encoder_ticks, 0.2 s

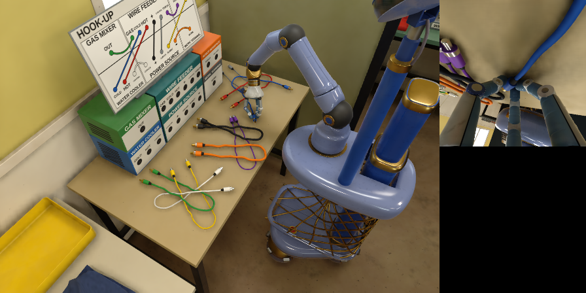R joints 18 45 -5 99 22 65 107, 436 -69 817, -30 43 -85, -81 -59 -1, 11, tips 0 -19 150, 7 9 146, -7 9 147. Torso joints 500. Base. Camera -34 956 1911, 36 -53 -76, -85 -52 -4
2251,2564,1993,3171,2300,2789,3266,11,0,-19,150,7,9,146,-7,9,147,500,0,0,2048

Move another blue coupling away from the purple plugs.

2248,2567,1991,3172,2297,2786,3270,0,0,0,142,-2,-13,135,1,-13,138,500,0,0,2048
